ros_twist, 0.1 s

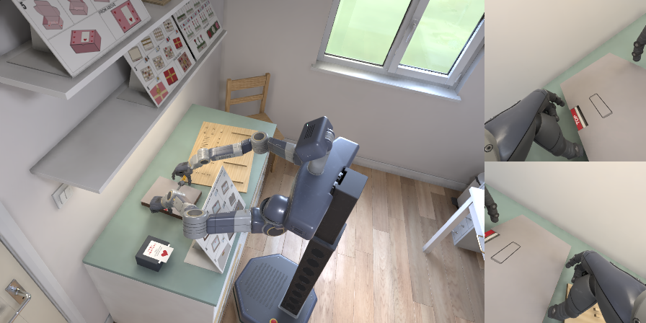R 701 30 49, -2 12 -99, 98 20 1, 57, tips 17 -3 124, 16 95 125, 6 43 74, -10 40 66, -21 39 60. L 658 242 49, 3 -12 -99, -98 -20 -1, 58, tips 18 3 124, 15 -96 126, 6 -43 75, -10 -40 66, -22 -40 59. Base. Camera -104 936 1422, 31 -64 -70, -85 -52 9

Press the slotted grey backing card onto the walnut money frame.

right_twist: {linear: {x: -0.003, y: 0.004, z: 0.010}, angular: {x: 0.00, y: 0.00, z: 0.00}}
right_gripper: {position: 0.057}
right_thumb: {thumb_x: 0.000, thumb_y: 0.000, thumb_z: 0.000}
right_index: {index_x: 0.000, index_y: 0.000, index_z: 0.000}
right_middle: {middle_x: 0.000, middle_y: 0.000, middle_z: 0.000}
right_ring: {ring_x: 0.000, ring_y: 0.000, ring_z: 0.000}
right_little: {little_x: 0.000, little_y: 0.000, little_z: 0.000}
left_twist: {linear: {x: 0.000, y: 0.000, z: 0.000}, angular: {x: 0.00, y: 0.00, z: 0.00}}
left_gripper: {position: 0.058}
left_thumb: {thumb_x: 0.000, thumb_y: 0.000, thumb_z: 0.000}
left_index: {index_x: 0.000, index_y: 0.000, index_z: 0.000}
left_middle: {middle_x: 0.000, middle_y: 0.000, middle_z: 0.000}
left_ring: {ring_x: 0.000, ring_y: 0.000, ring_z: 0.000}
left_little: {little_x: 0.000, little_y: 0.000, little_z: 0.000}
cmd_vel: {linear: {x: 0.000, y: 0.000}, angular: {z: 0.00}}
